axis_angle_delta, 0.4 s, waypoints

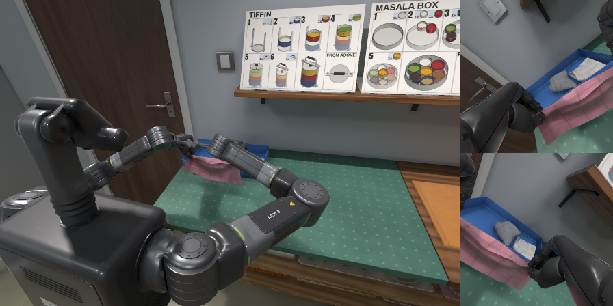R 579 -111 943, 25 0 -97, 97 0 25, 0, tips 15 33 124, 23 45 124, 4 45 125, -13 47 122, -28 49 109. L 579 88 943, 25 0 -97, -97 0 -25, 0, tips 17 -35 124, 22 -50 125, 4 -48 126, -13 -47 122, -27 -49 110. Base. Camera -162 -397 1509, 77 32 -55, 34 -94 -7

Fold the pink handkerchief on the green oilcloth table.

right position: 0.0 0.0 0.0; rotation: -0.69 0.42 -0.59 0.1; gripper: 0.0; thumb: 0.1 1.9 -0.7; index: -0.3 -0.8 -0.4; middle: 0.1 -0.4 -0.2; ring: 0.0 0.0 0.0; little: 0.0 0.0 0.0
left position: 0.0 0.0 0.0; rotation: -0.89 0.11 -0.44 0.1; thumb: 0.0 -2.0 -0.7; index: -0.2 1.2 -0.5; middle: 0.1 0.8 -0.4; ring: 0.0 0.0 0.0
base: -1.1 8.7 2.6
